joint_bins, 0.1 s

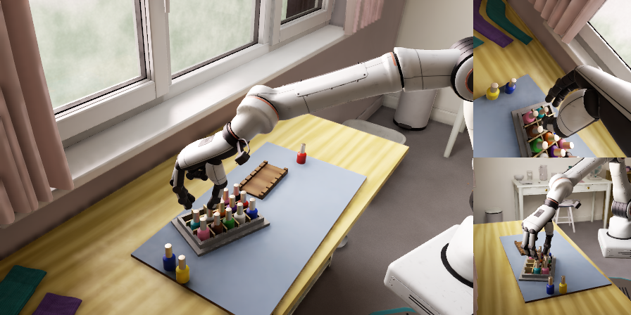R joints -49 21 92 -15 36 0, 509 527 124, 0 -1 -100, 72 69 -1, 34, tips 21 39 176, 34 94 178, 9 94 178, -14 58 92, -31 56 84. Torso joints 345. Camera -210 923 782, 69 -48 -54, -55 -83 3

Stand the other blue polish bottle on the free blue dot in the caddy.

121 134 120 120 131 138 64 128 128 128 128 128 128 128 128 128 128 127 129 128 128 128 128
